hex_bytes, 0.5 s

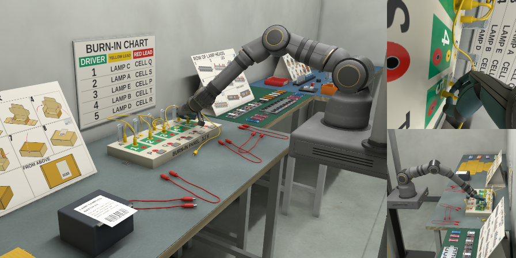R -11 450 1459, 24 65 73, -95 -1 32, 1, tips 13 29 90, 15 47 92, 6 38 53. Base. Camera 499, 1 32 95, 100 -2 0

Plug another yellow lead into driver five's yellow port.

7C08117C9800800800FFF800800800800800800800800800800800800
